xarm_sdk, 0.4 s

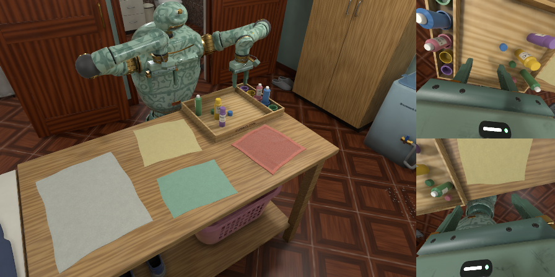R 382 -154 210, 0 0 -100, 0 -100 0, 110. L 481 210 165, 1 1 -100, 0 -100 -1, 56. Base. Camera 1393 -556 795, -65 41 -64, 53 85 0
right.set_servo_cartesian([381.7, -154.2, 210.4, 179.9, 0.1, 0.0])
right.set_gripper_position(850)
left.set_servo_cartesian([480.6, 210.4, 164.7, -179.6, -0.5, 0.2])
left.set_gripper_position(432)
base.move(0.0, 0.0, 0.0)

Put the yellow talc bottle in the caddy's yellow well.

right.set_servo_cartesian([381.6, -154.2, 210.4, 180.0, 0.1, 0.0])
left.set_servo_cartesian([484.3, 139.3, 164.7, -180.0, -0.6, 0.1])
base.move(0.2, -0.3, 0.0)
